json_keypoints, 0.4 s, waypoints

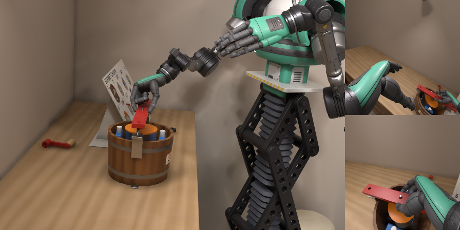R 571 102 224, 24 57 -79, 93 -38 1, 19, tips 15 23 124, 14 70 125, 7 45 62, -10 43 56, -22 42 51. L 439 411 487, 36 -68 -63, -91 -42 -6, 96, tips 15 12 123, 21 -106 124, 4 -106 125, -13 -107 122, -28 -104 102. Base. Camera 1021 1459 645, -36 -89 -29, -93 35 8
{"right": {"points": [542.1, 33.1, 318.2, 552.6, 108.9, 223.7, 588.8, 94.2, 224.0], "thumb": [14.6, 23.3, 124.2], "index": [14.5, 69.6, 125.2], "middle": [6.6, 45.2, 62.2], "ring": [-10.1, 43.2, 55.5], "little": [-21.8, 41.7, 50.7]}, "left": {"points": [395.8, 492.9, 563.5, 386.6, 386.5, 483.8, 491.6, 435.3, 490.9], "thumb": [15.1, 12.0, 123.1], "index": [21.1, -105.7, 124.2], "middle": [4.0, -106.2, 125.3], "ring": [-12.6, -106.9, 121.5], "little": [-28.1, -104.4, 102.2]}, "base": [0.0, 0.0, 0.000]}

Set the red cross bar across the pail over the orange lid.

{"right": {"points": [541.5, 33.0, 309.6, 559.2, 106.0, 215.2, 581.2, 97.0, 215.4], "thumb": [19.4, 56.3, 112.2], "index": [20.1, 36.9, 112.4], "middle": [6.6, 44.4, 63.0], "ring": [-10.2, 43.5, 55.3], "little": [-21.4, 41.7, 50.7]}, "left": {"points": [394.9, 493.0, 563.4, 386.1, 386.5, 483.8, 491.1, 435.3, 491.3]}, "base": [-0.1, 0.3, 0.000]}
